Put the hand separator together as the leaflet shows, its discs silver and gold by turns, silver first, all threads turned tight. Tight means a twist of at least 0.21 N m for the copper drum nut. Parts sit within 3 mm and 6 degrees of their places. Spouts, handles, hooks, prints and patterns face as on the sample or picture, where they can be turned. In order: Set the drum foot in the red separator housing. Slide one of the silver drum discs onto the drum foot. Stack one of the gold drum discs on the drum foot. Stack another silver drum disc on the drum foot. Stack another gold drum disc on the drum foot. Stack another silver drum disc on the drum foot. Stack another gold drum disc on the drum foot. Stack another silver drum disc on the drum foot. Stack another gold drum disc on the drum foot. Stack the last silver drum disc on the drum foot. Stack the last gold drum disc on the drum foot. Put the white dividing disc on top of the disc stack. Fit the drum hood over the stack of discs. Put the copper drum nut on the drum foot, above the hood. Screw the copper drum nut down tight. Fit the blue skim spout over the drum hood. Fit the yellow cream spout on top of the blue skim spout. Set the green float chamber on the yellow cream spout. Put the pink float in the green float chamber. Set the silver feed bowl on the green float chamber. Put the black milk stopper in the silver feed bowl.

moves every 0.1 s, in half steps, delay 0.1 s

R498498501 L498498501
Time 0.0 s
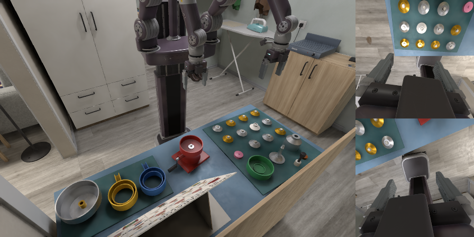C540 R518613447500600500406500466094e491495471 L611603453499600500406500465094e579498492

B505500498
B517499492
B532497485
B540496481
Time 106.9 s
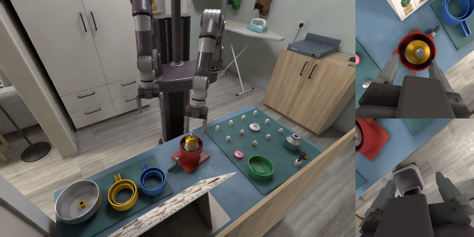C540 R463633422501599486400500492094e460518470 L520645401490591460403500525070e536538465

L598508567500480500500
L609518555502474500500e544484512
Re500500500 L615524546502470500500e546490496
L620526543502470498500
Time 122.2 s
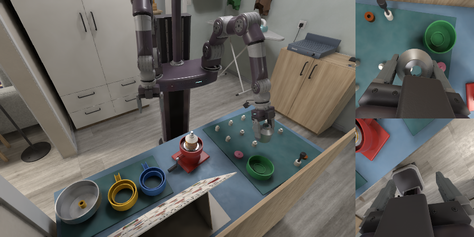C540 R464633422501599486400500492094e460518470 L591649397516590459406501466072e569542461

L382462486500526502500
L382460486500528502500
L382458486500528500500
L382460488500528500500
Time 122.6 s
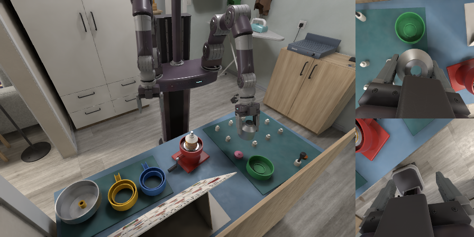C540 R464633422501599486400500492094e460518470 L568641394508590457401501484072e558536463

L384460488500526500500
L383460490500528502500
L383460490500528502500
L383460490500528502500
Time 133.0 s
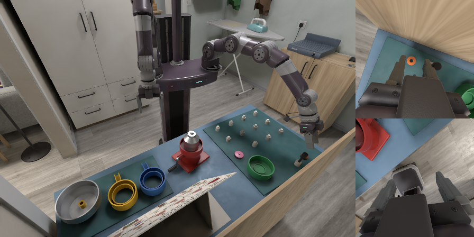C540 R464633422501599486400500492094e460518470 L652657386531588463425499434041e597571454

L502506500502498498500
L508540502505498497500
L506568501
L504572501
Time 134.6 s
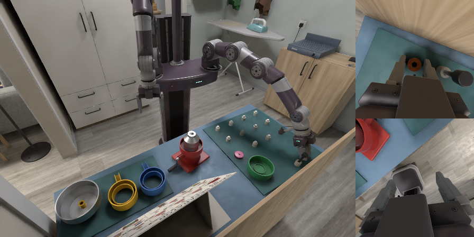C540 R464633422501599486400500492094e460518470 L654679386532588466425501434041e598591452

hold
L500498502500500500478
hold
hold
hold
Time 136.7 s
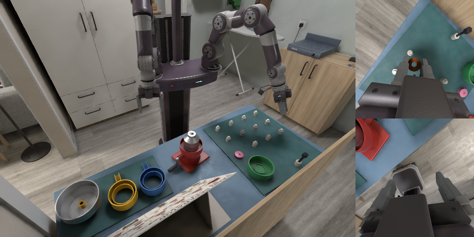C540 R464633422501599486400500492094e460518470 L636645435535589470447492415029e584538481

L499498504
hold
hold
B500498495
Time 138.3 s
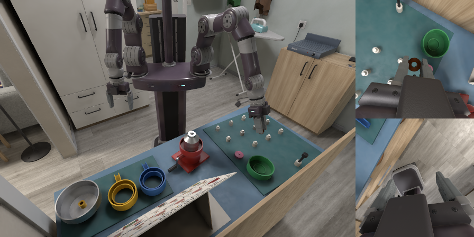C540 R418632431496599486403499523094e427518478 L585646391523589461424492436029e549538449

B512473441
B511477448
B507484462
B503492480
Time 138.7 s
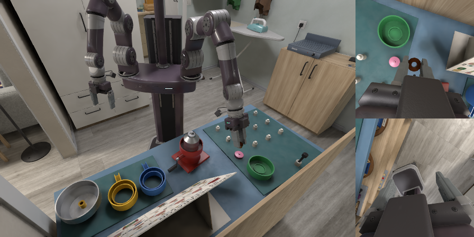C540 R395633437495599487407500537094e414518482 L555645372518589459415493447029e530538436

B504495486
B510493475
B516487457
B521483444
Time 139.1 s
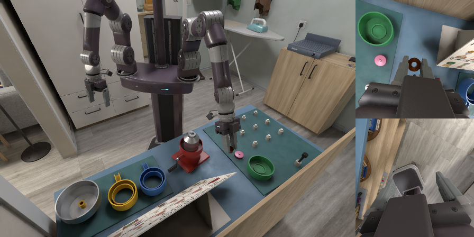C540 R388632441493599487410500544094e408518483 L543645364514589457412492454029e521538428

B522481440
B520483444
B515487458
B508493477
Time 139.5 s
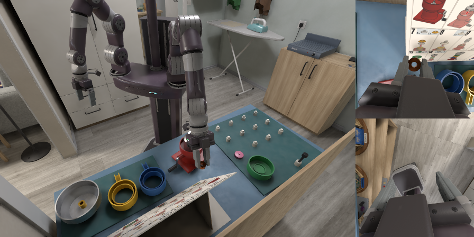C540 R369633447492599488418500558094e397518486 L510645347508589456405493468029e500538415

hold
hold
hold
hold
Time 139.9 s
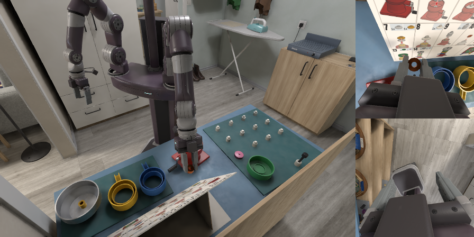C540 R369633448491599488419500559094e397518487 L508645347507589455405492469029e499538414

hold
hold
hold
hold
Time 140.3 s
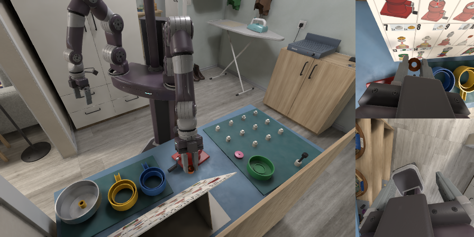C540 R368633448492599488419500559094e397518487 L508645346507589455405492469029e499538414

E504500
E521499
E550497
E585495
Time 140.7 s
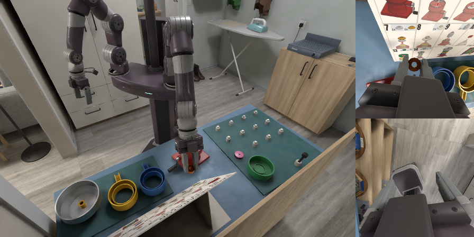C540 R369633448492599488419500559094e397518487 L508645346507589455405492469029e499538414

E616493
E637492
E645492
E638493
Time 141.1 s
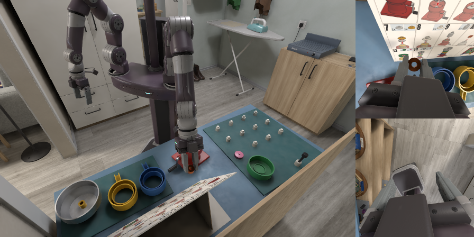C540 R369633448492599488419500559094e397518487 L508645346507589455405492469029e499538414

E617494
E585495
hold
hold
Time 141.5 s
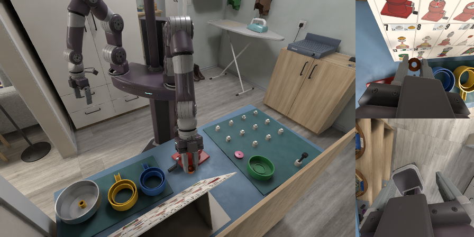C540 R369633448492599488419500559094e397518487 L508645346507589455405492469029e499538414

hold
hold
hold
hold
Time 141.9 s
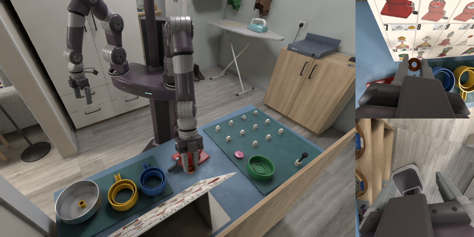C540 R369633448492599488419500559094e397518487 L508645346507589455405492469029e499538414

hold
L498492511
L495484523
L494470545501496498500
L494458567502492497500
L505452585500484496500
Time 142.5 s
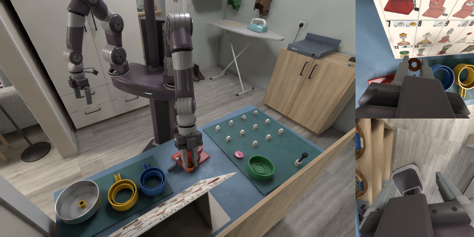C540 R369633448492599489419500559094e397518487 L507641352509589456406493468029e497535425

L513452594500476493500e485474606
L518460602502472492500e487460586
L519468603502472492500e491446560
L516484596501478494500e495448539
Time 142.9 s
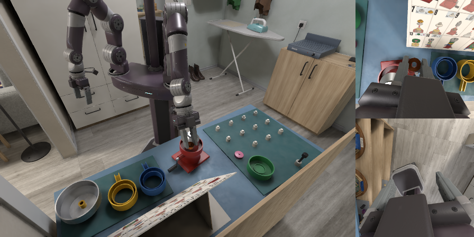C540 R369633448492599488419500559094e396518486 L510632372520589458412497453029e494527443

L514498585502482497500e497460524
Re499496497 L508504564501488498500e499474509
L506506541
L502504520
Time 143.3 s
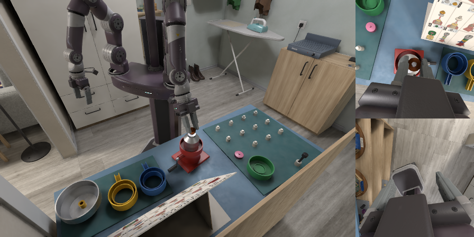C540 R369633448492599488419500559094e396518486 L512631388526588461417500444029e494521447

hold
L499500502500498500500
hold
hold
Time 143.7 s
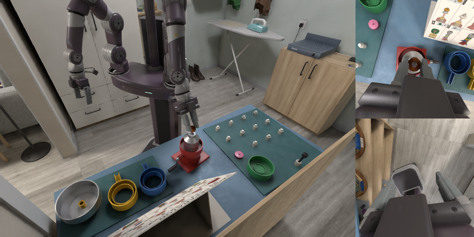C540 R369633448492599488419500559094e396518486 L512632389527588461418500443029e494521447

hold
hold
hold
L501498498
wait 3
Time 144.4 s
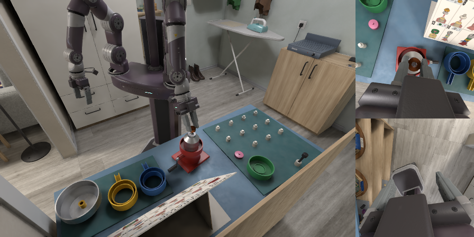C540 R369633448492599488419500559094e396518486 L512632389527588461418500443029e494521447

L501504503
L498510503
L498510503
L499508502
L500510500
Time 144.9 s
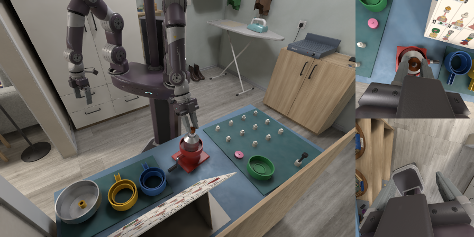C540 R369633448492599488419500559094e396518486 L512634389527588461418500443029e494522446

L500514500
L499510502
hold
hold
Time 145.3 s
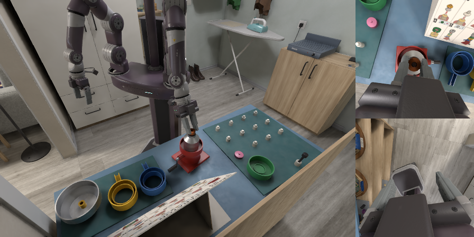C540 R369633448492599488419500559094e396518486 L512636389527588461418500443029e494524444

hold
L500500500502500501511
hold
hold
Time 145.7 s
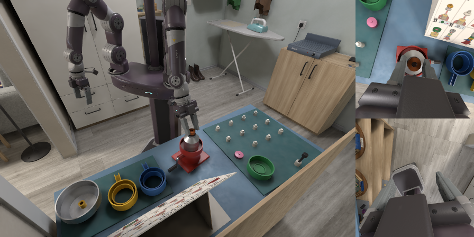C540 R369633448492599488419500559094e396518486 L512636389527588462418500443040e494523444

hold
L499498502502500501500
L501500503505500503500
L502502501512502507500
L502502501521502515500
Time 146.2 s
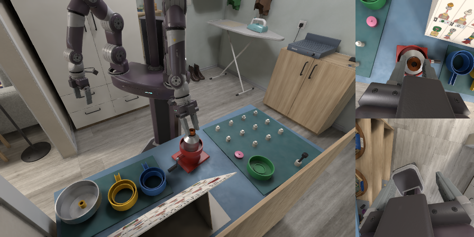C540 R369633448492599488419500559094e396518486 L512636389525590464418500443040e495522441

L500502500523500516500
L500506500519500511500
L501504503515500509500
L500502504514500508500e511496481
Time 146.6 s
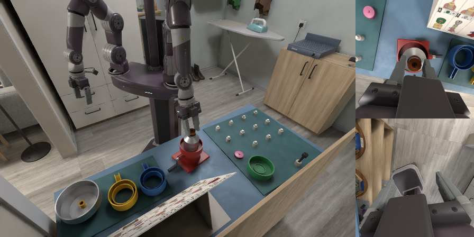C540 R369633448492599488419500559094e396518486 L512637389516596478417501444040e499517428

L502500501512500507500
L499498502511500509500
L498498503518500513500
L498502503525500517500
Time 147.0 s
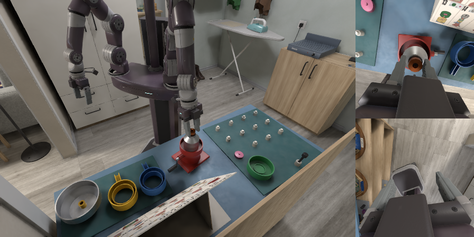C540 R369633448492599488419500559094e397518487 L512637390509599489418501443040e501517426

L495500501522500518500
L495500501513500513500
L498498503506500506500
hold
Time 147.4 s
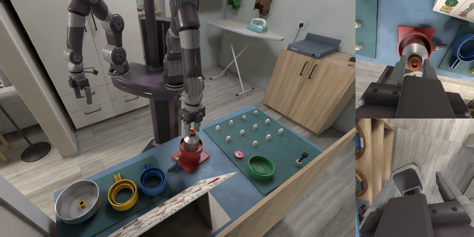C540 R369633448492599488419500559094e397518487 L512637390500600500418500443040e503519423

hold
hold
L500500500500476500500
L500500500500450500500
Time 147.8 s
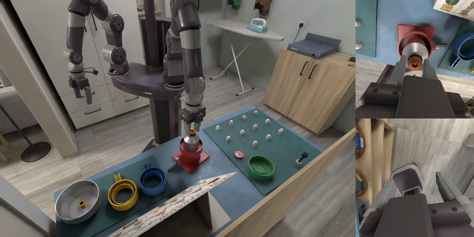C540 R369633448492599488419500559094e397518487 L512637390500600500421500439040e503519423

L499498502500422500500
L499498502500402500500
L499498502500392500500
L500498500500392500500
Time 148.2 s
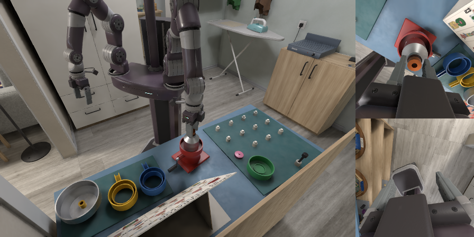C540 R369633448492599488419500559094e397518487 L512637390500600500465500406040e503519423

L500498500499392502500
L499498502499390502500
L499498502500390500500
L499498502500390500500
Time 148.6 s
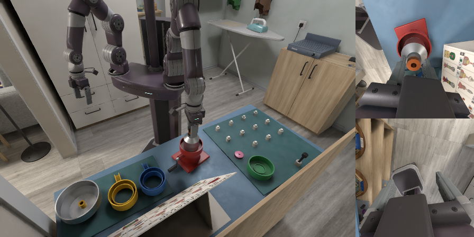C540 R369633448492599488419500559094e397518487 L512637390500600500541500409040e503519423

L500498500500392500500
L500498500498392499500
L499498502498390499500
L499498502499398502500
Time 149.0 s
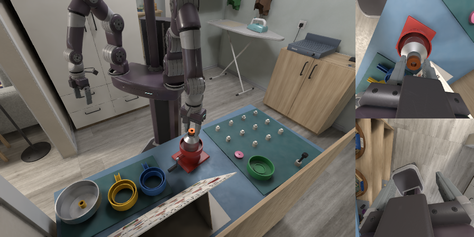C540 R369633448492599488419500559094e397518487 L511637390500600500596500474040e503519423

L502498501499434502500
L502498501500474500500
hold
hold
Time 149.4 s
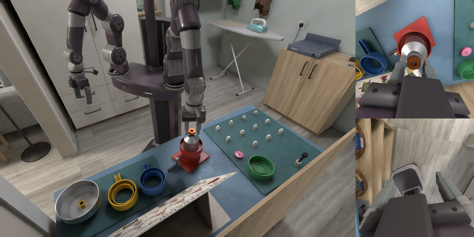C540 R369633448492599488419500559094e397518487 L512637390500600500600500503040e503519423

L499500502500524500480
L499500502500552500500
L499500502500580500500
L499498502500598500500
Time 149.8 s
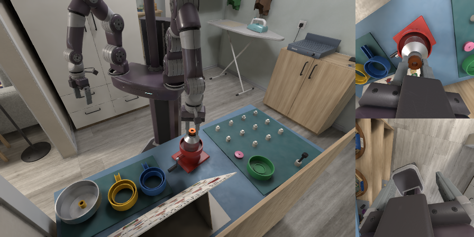C540 R369633448492599488419500559094e397518487 L512637389500600500598500479030e503519423

L501498503500608500500
L502498501500612500500
L502498501499612497500
L502500501499612497500
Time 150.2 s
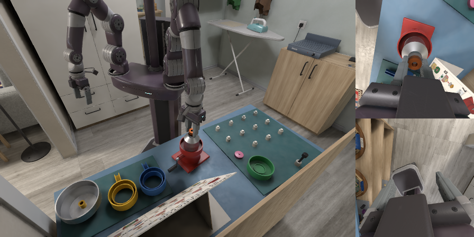C540 R369633448492599488419500559094e397518487 L511637390499600501555501417030e503520423

L502500501498612499500
L503500499498612499500
L503500499499612497500
L501500498499612497500
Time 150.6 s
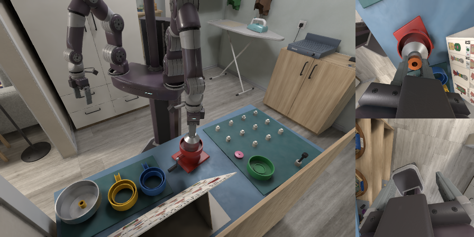C540 R369633448492599488419500559094e397518487 L511637390500600500469500405030e503520423

L501500498500612500500
L501500498500612500500
L501500498498612499500
L500500500498612499500
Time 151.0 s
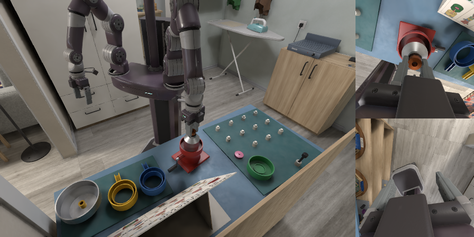C540 R369633448492599488419500559094e397518487 L511637390500600500415500447030e503520423

L500500500501612498500
L502500501501612498500
L502500501501612498500
L502500501499612497500
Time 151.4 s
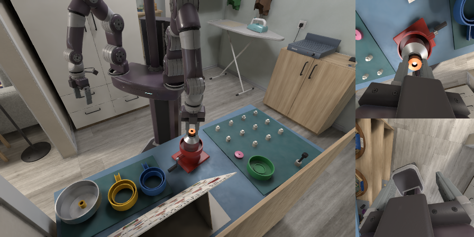C540 R369633448492599488419500559094e397518487 L511637390499600500403499524029e503520423

L502500501499612497500
L502500501499612497500
L503500499499612497500
L503500499498612496500
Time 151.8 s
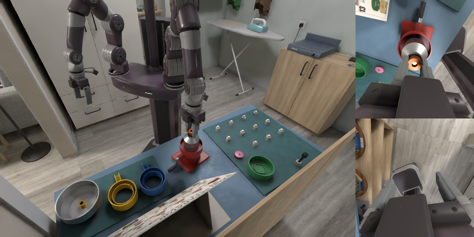C540 R369633448492599488419500559094e397518487 L511638390499600501450499587029e503520423

L503500499498612496500
L503500499497612498500
L503498499498612499500
L503498499497612498500
